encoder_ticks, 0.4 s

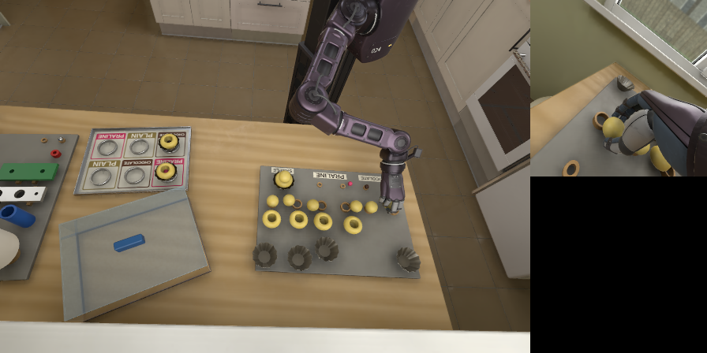R joints 70 56 -87 106 -150 70 -85, 558 -249 41, 17 6 -98, 87 -49 12, 30, tips 13 16 105, 20 59 106, 5 59 105, -8 34 53, -18 32 48. Torso joints 648. Base. Camera 628 -788 770, -39 29 -87, 48 87 7
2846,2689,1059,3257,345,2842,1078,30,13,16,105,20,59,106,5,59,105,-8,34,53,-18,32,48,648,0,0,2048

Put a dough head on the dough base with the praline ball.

2968,2732,1041,3323,444,2918,1064,14,13,23,104,20,56,105,5,55,104,-9,34,51,-18,33,46,649,0,0,2048
